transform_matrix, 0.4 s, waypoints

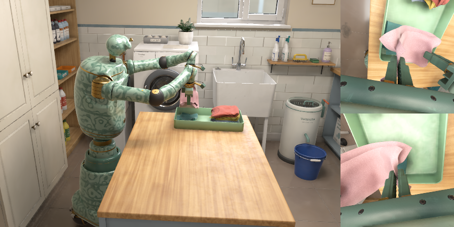R 571 -28 141, 0 26 -97, 1 -97 -26, 6. L 571 92 195, 0 -26 -97, -1 -97 26, 5. Base. Camera 584 -1883 778, -6 93 -36, 100 7 1
right matrix: 1.000 0.008 0.002 0.571 0.007 -0.966 0.257 -0.028 0.004 -0.257 -0.966 0.141; gripper: 0.006
left matrix: 1.000 -0.008 0.003 0.571 -0.007 -0.967 -0.255 0.092 0.005 0.255 -0.967 0.195; gripper: 0.005
base: 0.000 0.000 0.000

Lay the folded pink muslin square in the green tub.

right matrix: 1.000 0.007 -0.001 0.571 0.007 -0.962 0.272 -0.009 0.001 -0.272 -0.962 0.088
left matrix: 1.000 -0.015 0.000 0.571 -0.015 -0.969 -0.248 0.103 0.003 0.248 -0.969 0.176; gripper: 0.003
